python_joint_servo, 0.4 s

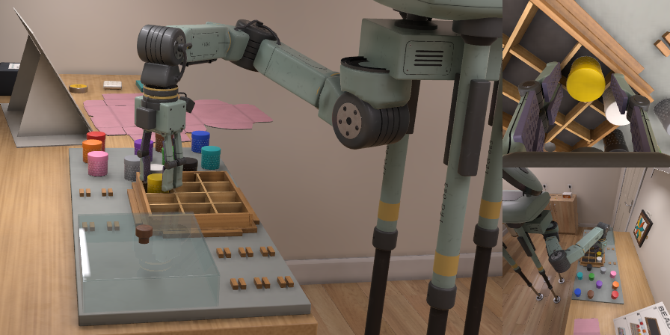R joints 67 101 -76 121 -73 96 -164, 621 -36 74, 0 0 -100, 64 -77 0, 56. Torso joints 577. Base. Camera 816 1448 576, -23 -92 -30, -97 22 6
arm.servo_j([1.177, 1.771, -1.334, 2.109, -1.275, 1.671, -2.861])
arm.gripper.move(0.056)
torso.move(0.577)
base.move(0.000, 0.000, 0.000)

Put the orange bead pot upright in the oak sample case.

arm.servo_j([1.212, 1.821, -1.277, 2.014, -1.214, 1.722, -2.804])
